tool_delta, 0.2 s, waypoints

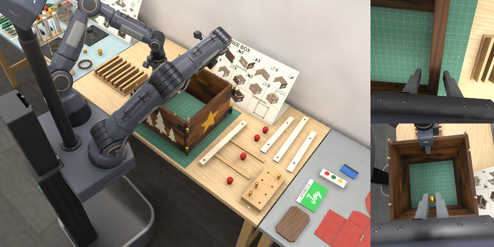R 62 948 1096, -32 91 28, 66 0 75, 13. L -118 1130 1241, 0 100 0, -76 0 65, 46. Base. Camera 1313, 1 77 64, 100 -1 0

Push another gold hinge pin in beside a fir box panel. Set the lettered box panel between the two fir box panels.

R513492502496500509487 L500499481 B500500500
